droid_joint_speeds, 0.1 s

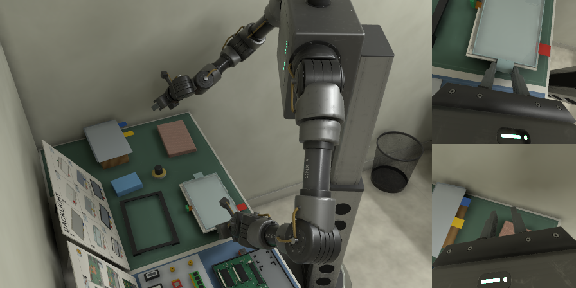R joints 29 32 -64 89 25 -77 -109, 586 -321 122, 58 -41 -71, -58 -82 0, 30. L joints 0 53 -57 104 -17 -14 -156, 286 233 30, 27 -57 -78, -91 -43 0, 33. Torso joints 942. Base. Camera 275 1217 1244, 4 -76 -65, -100 -4 -1

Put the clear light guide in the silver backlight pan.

[0.00, 0.00, -0.01, 0.00, 0.00, 0.00, 0.00, 0.73, 0.03, -0.03, -0.01, -0.05, -0.05, -0.02, 0.02, 0.99, 0.000, 0.000, 0.000, 0.00]
